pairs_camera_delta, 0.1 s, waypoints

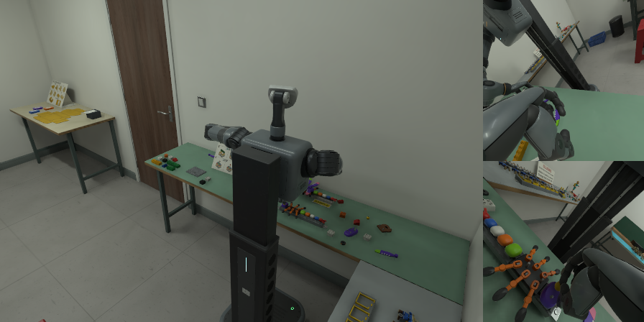R 252 248 1784, 1 89 45, -41 42 -81, 0, tips 17 38 107, 24 51 109, 6 44 75, -13 40 67. L -45 35 2024, 0 90 44, -28 -42 86, 14, tips 18 -25 108, 26 -67 109, 6 -44 75, -13 -40 67. Base. Camera 1889, 0 -89 -46

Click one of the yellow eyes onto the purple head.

R: position x=+1 y=+14 z=+8 rotation rx=-0.1 ry=+0.3 rz=+0.3 thumb thumb_x=+0 thumb_y=+2 thumb_z=+1 index index_x=+0 index_y=-1 index_z=+0 middle middle_x=+0 middle_y=-1 middle_z=-2 ring ring_x=+0 ring_y=+0 ring_z=+0 | L: position x=+0 y=+0 z=+1 rotation rx=-0.1 ry=+0.0 rz=+0.0 grip=+1 thumb thumb_x=+0 thumb_y=+0 thumb_z=+0 index index_x=+0 index_y=+0 index_z=+1 middle middle_x=+0 middle_y=+0 middle_z=+0 ring ring_x=+0 ring_y=+0 ring_z=+0 | base forward=+0 left=+0 turn_left=+0.0
